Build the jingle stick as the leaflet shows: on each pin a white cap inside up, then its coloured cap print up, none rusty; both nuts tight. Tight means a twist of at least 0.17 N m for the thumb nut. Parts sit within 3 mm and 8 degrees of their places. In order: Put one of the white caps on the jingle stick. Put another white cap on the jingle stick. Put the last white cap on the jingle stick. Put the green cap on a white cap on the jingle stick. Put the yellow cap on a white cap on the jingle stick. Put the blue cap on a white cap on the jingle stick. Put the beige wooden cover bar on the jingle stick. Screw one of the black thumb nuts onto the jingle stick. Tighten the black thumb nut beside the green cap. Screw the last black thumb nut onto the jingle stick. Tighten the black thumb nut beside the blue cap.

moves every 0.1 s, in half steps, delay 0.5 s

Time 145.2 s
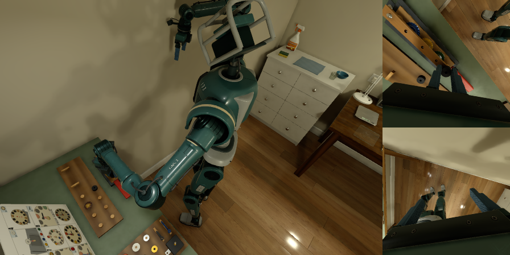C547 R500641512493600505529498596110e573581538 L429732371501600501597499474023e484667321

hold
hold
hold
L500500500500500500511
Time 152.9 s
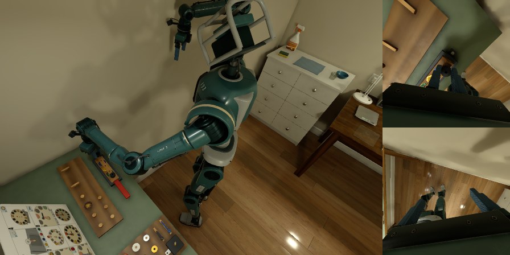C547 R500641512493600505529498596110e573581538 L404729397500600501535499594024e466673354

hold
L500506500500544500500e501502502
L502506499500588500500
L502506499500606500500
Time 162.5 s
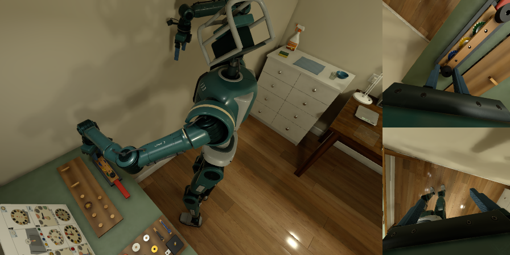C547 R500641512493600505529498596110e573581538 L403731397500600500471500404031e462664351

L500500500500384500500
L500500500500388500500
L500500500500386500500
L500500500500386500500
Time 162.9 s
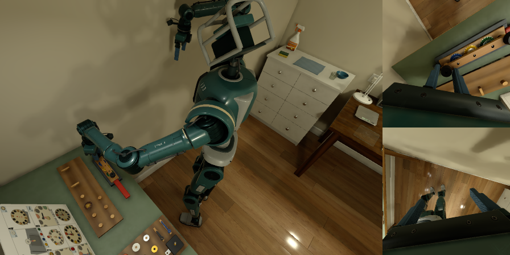C547 R500641512493600505529498596110e573581538 L403731397500600500524500403031e462665352

L500500500500388500500
L500498500500386500500
L500500500500384500500
L500500500500384500500e507518505
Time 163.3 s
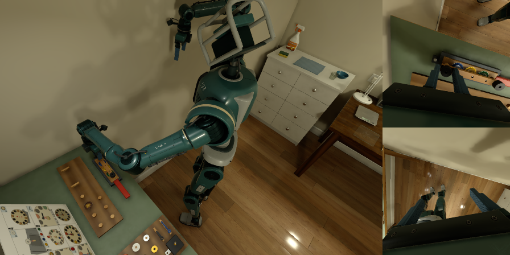C547 R500641512493600505529498596110e573581538 L403731397500600500588500453031e463667352

L500500500500386500500
L500500500500388500500
L500500500500388500500
L500500500500386500500
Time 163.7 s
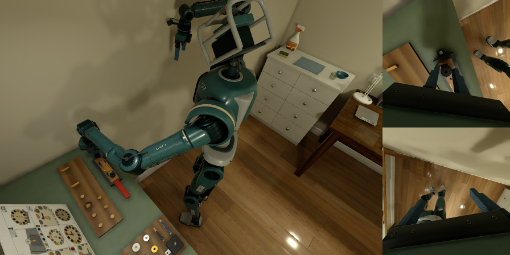C547 R500641512493600505529498596110e573581538 L404731397500600501594500533031e464669352

L500500500500386500500
L499500498500386500500
L499498498500386500500
L500500500500388500500e510518512
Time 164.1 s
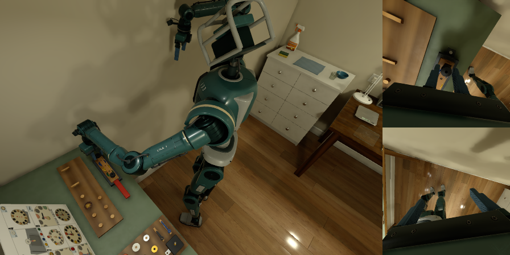C547 R500641512493600505529498596110e573581538 L404731397500600500538500592031e466672353

L500500500500386500500
L500500500500386500500
L499500498500386500500
L499500498500386500500
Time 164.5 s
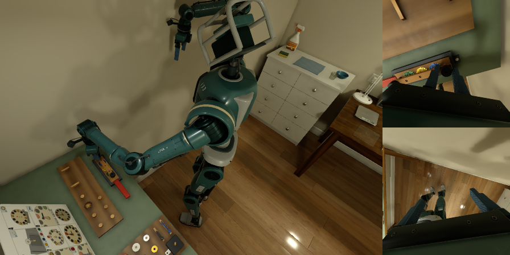C547 R500641512493600505529498596110e573581538 L404731396500600500457500590031e467675355

L499500498500386500500
L500500500501386502500
L500500500501386502500
L500500500500394500500e509518521
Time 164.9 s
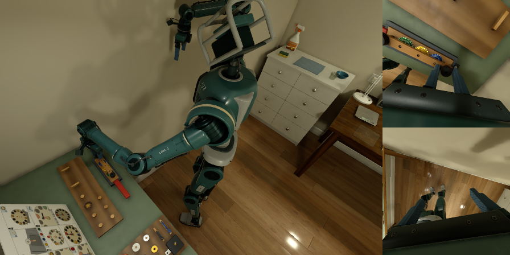C547 R500641512493600505529498596110e573581538 L404731397500600500405500530031e468678357

L500500500502432499500
L500500500500474500500
hold
hold
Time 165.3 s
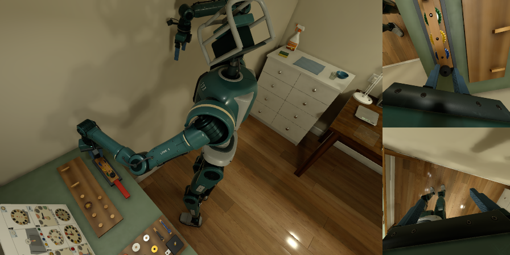C547 R500641512493600505529498596110e573581538 L404731396499600500414499449031e470681360

L501500502500502500485
L501500502500508500500
L501500502500546500500
L500500500500588500500
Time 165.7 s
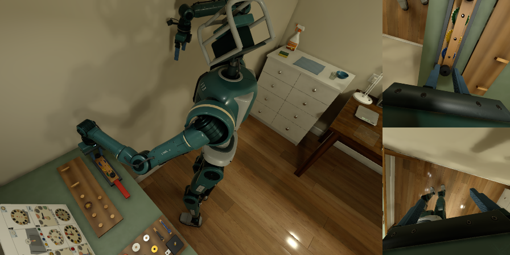C547 R500641512493600505529498596110e573581538 L404731397500600499433499426031e471683362

L500502500499608498500
L500502500499612498491
L500502500498612501500
L501502502498614501500
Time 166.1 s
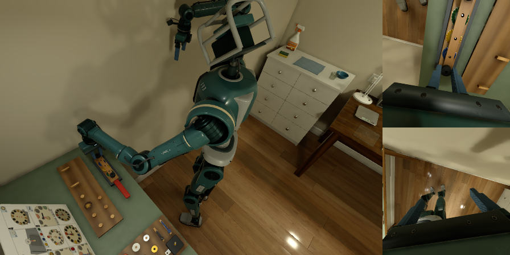C547 R500641512493600505529498596110e573581538 L404731397500600500423499436024e470683361

L501502502500612500500
L501502502500614500500e496492493
L500502500500612500500
L500502500498614501500
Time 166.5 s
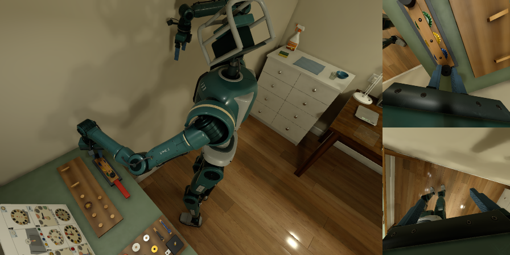C547 R500641512493600505529498596110e573581538 L404731397499600500400499510023e468679358

L500502500498614501500
L501502502500612500500
L501504502500612500500
L501504502500612500500
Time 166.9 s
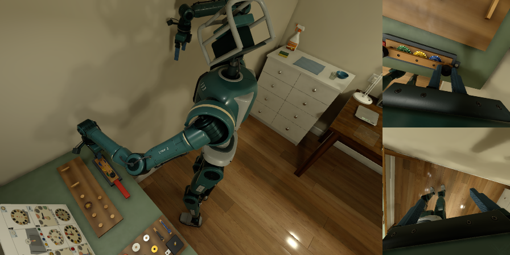C547 R500641512493600505529498596110e573581538 L404731397500600500439500580023e467676356

L501504502500612500500
L501504502500614500500
L501504502500612500500
L501504502500612500500e497494500
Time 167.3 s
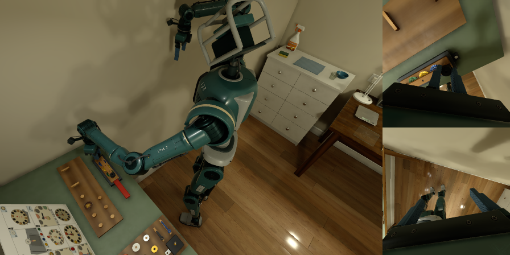C547 R500641512493600505529498596110e573581538 L404731397500600500517500599023e466673354

L501504502500612500500
L501504502500614500500
L501504502500612500500
L501504502500612500500
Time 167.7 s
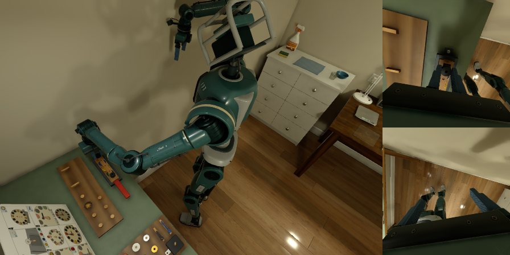C547 R500641512493600505529498596110e573581538 L404731397500600500584500554023e464670352

L501504502500612500500
L501504502500614500500
L501506502500612500500
L501506502500612500500
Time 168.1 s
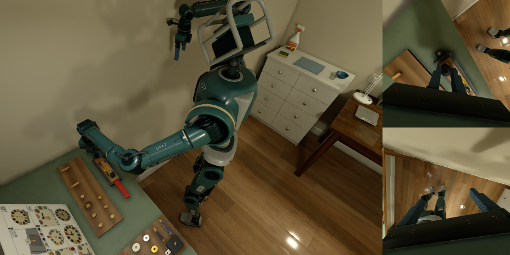C547 R500641512493600505529498596110e573581538 L403731397500600500597500475023e464667352

L501506502500612500500
L503506503500606500500e500502500
L503506503502576499500
L503506503502544499510
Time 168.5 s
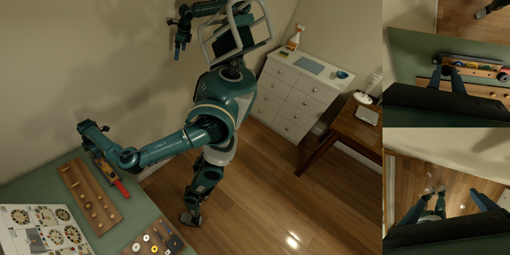C547 R500641512493600505529498596110e573581538 L403731397500600499548499412023e462665352

L503504503500518500508
L501504502500506500500
hold
L498498501500492500500
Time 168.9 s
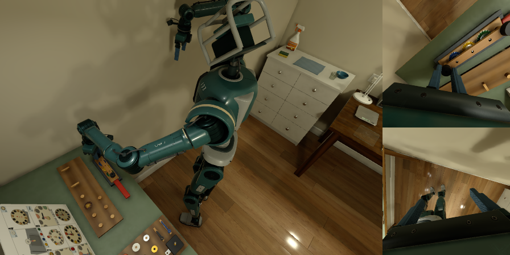C547 R500641512493600505529498596110e573581538 L403731397500600499479499402023e462664351

L498500501500452500500
L498500501500412500500
L500500500500392500500
L502500499500388500500
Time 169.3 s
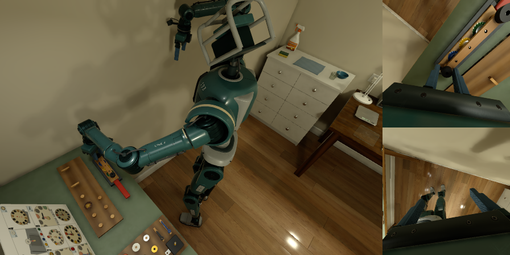C547 R500641512493600505529498596110e573581538 L404731397500600499470499404031e462664351

L502500499500384500500
L500500500500386500500
L498498501500386500500
L500500500500386500500
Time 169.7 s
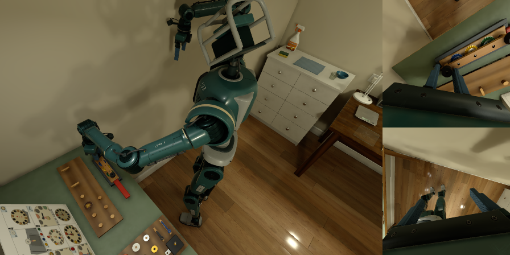C547 R500641512493600505529498596110e573581538 L403731397500600499522499403031e462665352

L500500500500384500500
L500500500500384500500e508518504
L499500498500386500500
L500502500500386500500
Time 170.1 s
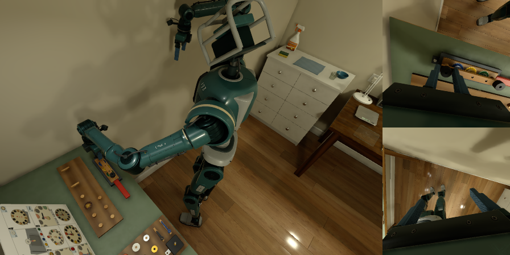C547 R500641512493600505529498596110e573581538 L404731397501600500587499451031e463667352

L500500500500386500500
L500500500500386500500
L500500500500386500500
L500498500500386500500
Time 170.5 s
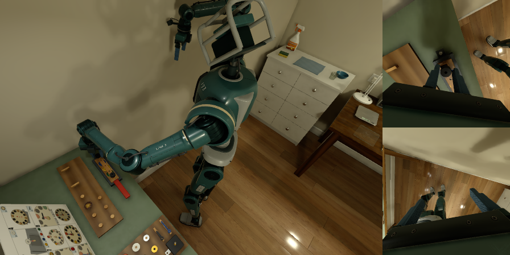C547 R500641512493600505529498596110e573581538 L404731397501600500595499532031e464670353

L500498500500386500500
L499500498500384500500
L500500500500386500500
L500500500500384500500e509520511
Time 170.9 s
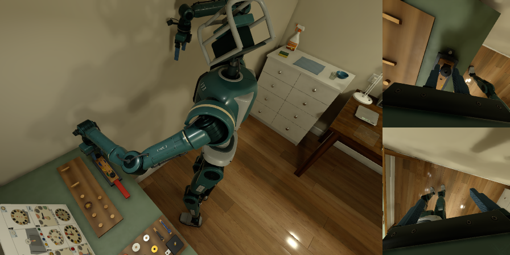C547 R500641512493600505529498596110e573581538 L404731397500600501549499587031e465672353

L500500500500386500500
L499500498500386500500
L499500498500388500500
L500500500500384500500
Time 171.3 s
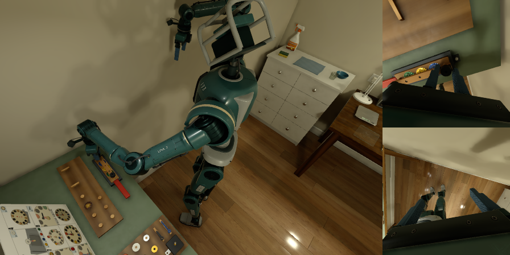C547 R500641512493600505529498596110e573581538 L404731397500600501459499591031e467675354

L500500500500384500500
L500500500500386500500
L499500498500388500500
L499500498500392500500e509516521
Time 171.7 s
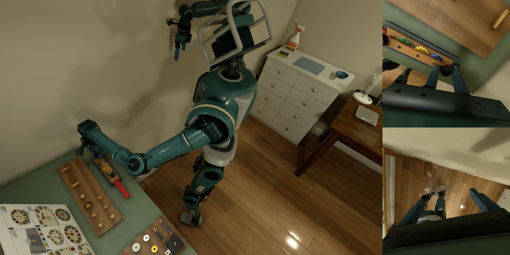C547 R500641512493600505529498596110e573581538 L404731397499600500405499531031e468678357

L500500500500430500500
hold
L500500500500496500500
hold
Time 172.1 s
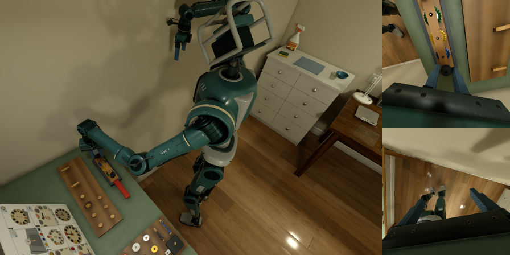C547 R500641512493600505529498596110e573581538 L404731397500600499413499451031e469681360

L500500500
L500500500500502500485
hold
hold
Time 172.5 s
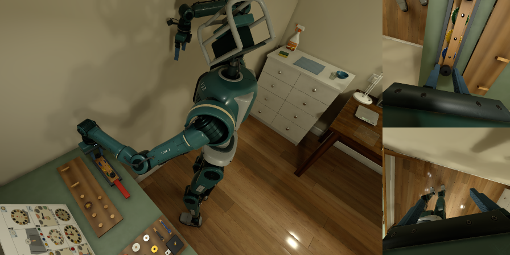C547 R500641512493600505529498596110e573581538 L404731397500600499432500426031e470683362

hold
L500500500500506500500
L500500500500544500500
L500500500500588500490
L500500500500610500500
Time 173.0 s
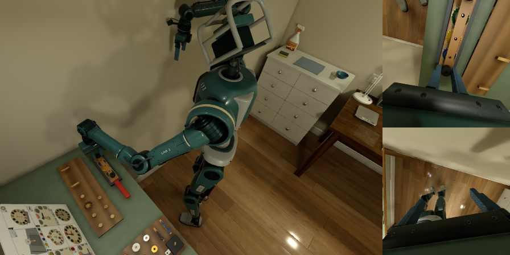C547 R500641512493600505529498596110e573581538 L404731397500600499432500427024e470683362

L500500500500612500500
L501500502500612500500
L501500502498612501500
L501502502498614501500e495490491
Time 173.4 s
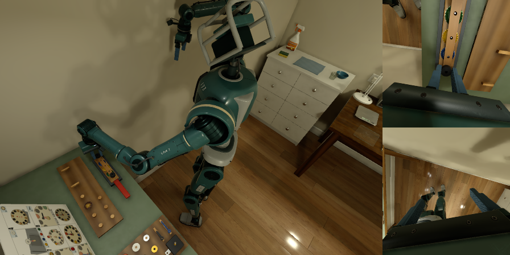C547 R500641512493600505529498596110e573581538 L404731397500600499412500452024e470681360

L500502500500612500500
L500502500500612500500
L501502502500614500500
L501502502500614500500
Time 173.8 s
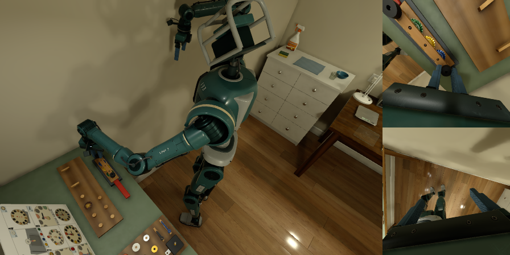C547 R500641512493600505529498596110e573581538 L404731397499600500405500531024e468678357

L501502502500612500500
L501502502500612500500
L501502502500614500500
L501502502500612500500
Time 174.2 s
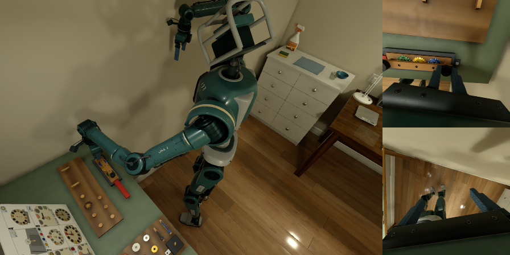C547 R500641512493600505529498596110e573581538 L404731397500600500458500591024e467675355

L501504502500612500500e499496496
L501504502500614500500
L501504502500614500500
L501504502502612499500
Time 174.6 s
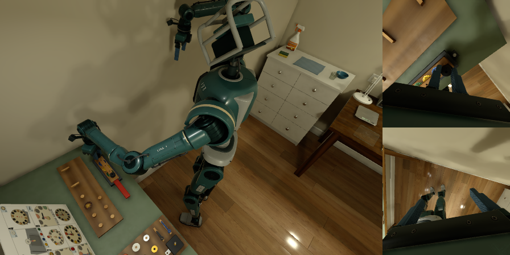C547 R500641512493600505529498596110e573581538 L404731397500600500538500593024e465671353

L501504502502612499500
L501504502500612500500
L501504502500612500500
L501504502500614500500
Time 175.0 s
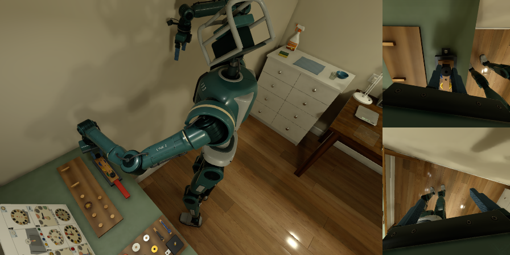C547 R500641512493600505529498596110e573582538 L404731397500600500590500544024e464670353

L501504502500614500500
L501504502500614500500
L501504502502614499500
L501504502502612499500
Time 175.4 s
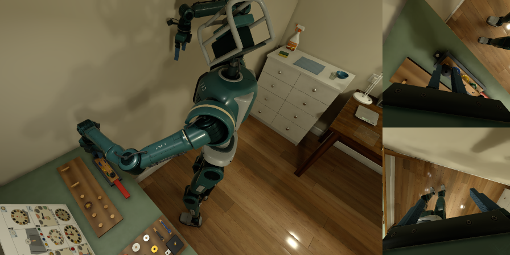C547 R500641512493600505529498596110e573581538 L403731397500600500590500456024e463667352

L503504503500606500500
L503504503500578500500e503502500
L503504503502544499510
L503504503502518499507
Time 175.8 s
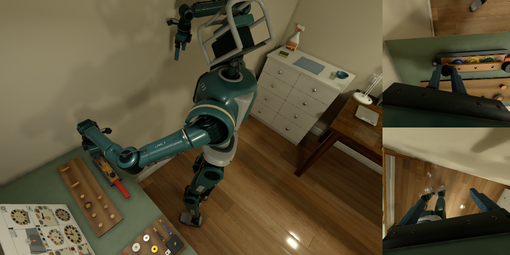C547 R500641512493600505529498596110e573581538 L403731397500600499528499404024e462664352

L501504502
hold
L499500498500492500500
L499500498500452500500
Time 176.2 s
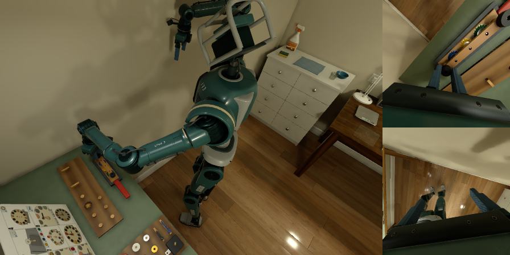C547 R500641512493600505529498596110e573581538 L403731397500600499472499404025e462664352

L500500500500410500500
L500498500500390500500
L500498500500388500500
L500500500500386500500
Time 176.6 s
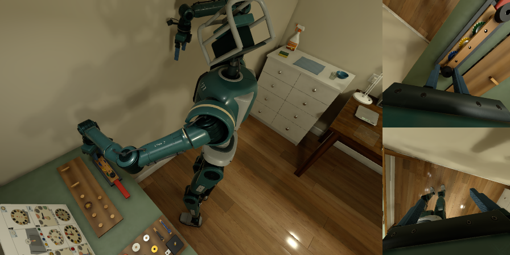C547 R500641512493600505529498596110e573581538 L404732397501600499471500404031e462664352

L500500500500386500500
L500500500500386500500
L500500503500386500500
L500500500500384500500e505516503
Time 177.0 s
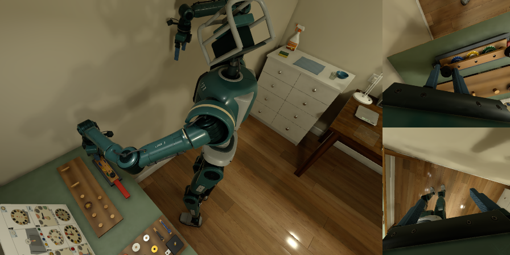C547 R500641512493600505529498596110e573581538 L404731397501600500542499409031e463665352

L500500500500386500500
L500500500500388500500
L500500500500386500500
L499500498500386500500
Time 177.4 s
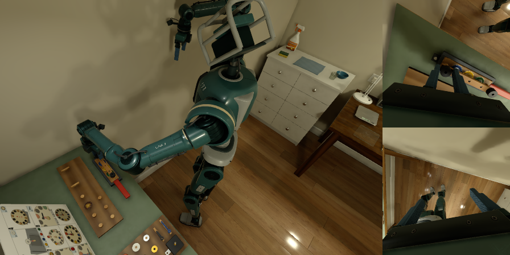C547 R500641512493600505529498596110e573581538 L404731397501600500595499470031e463667352

L500500500500386500500
L500500500500384500500
L500500500500386500500
L500498500500386500500e508518509
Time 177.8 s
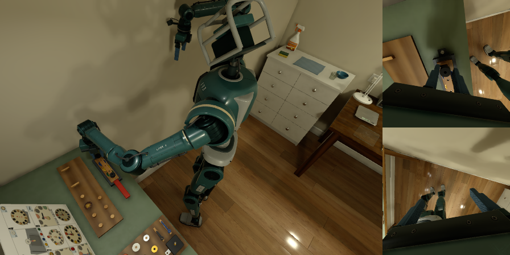C547 R500641512493600505529498596110e573581538 L404732397500600501586499550031e465670353

L500500500500388500500
L500500500500384500500
L499500498500386500500
L497500500500386500500
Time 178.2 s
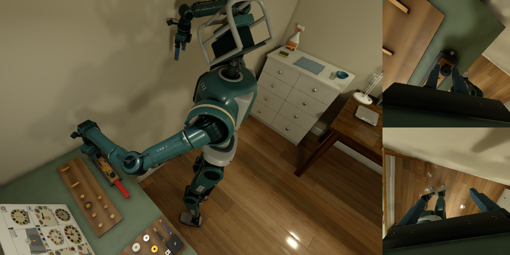C547 R500641512493600505529498596110e573581538 L404732397500600501520499598031e466672353

L499500498500384500500
L502500499500384500500
L500500500500386500500
L500500500500386500500
